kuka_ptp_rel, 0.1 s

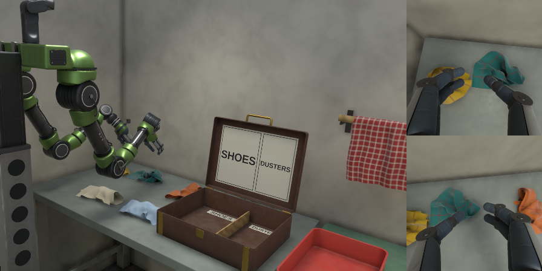R joints -9 23 101 35 -87 97, 680 -74 983, 52 0 -85, 0 -100 0, 34, tips 0 -26 145, 12 25 147, -12 25 147. L joints -1 22 102 40 -91 92, 680 145 982, 52 0 -85, 0 -100 0, 34, tips 0 26 145, 12 -25 146, -12 -25 146. Torso joints 608. Base. Camera -730 -1378 1532, 80 56 -23, 58 -81 5

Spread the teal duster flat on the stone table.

R: PTP_REL {A1 0.00, A2 -0.03, A3 0.08, A4 0.00, A5 -0.03, A6 0.02}
R: GRIP(34.5)
L: PTP_REL {A1 -0.06, A2 0.12, A3 -0.42, A4 0.01, A5 -0.34, A6 0.38}
L: GRIP(34.6)
